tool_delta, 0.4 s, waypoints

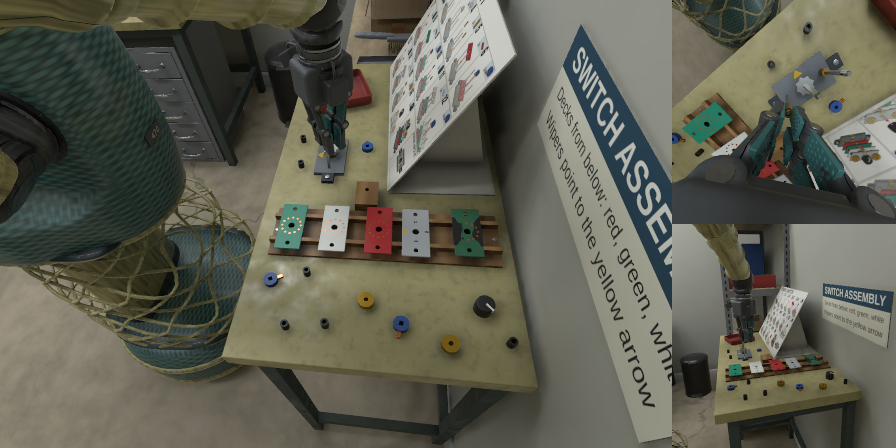R -47 423 509, 0 100 0, 85 0 52, 10. Camera 521, -7 80 60, 100 8 0

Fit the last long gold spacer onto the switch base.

R499500551500500500498
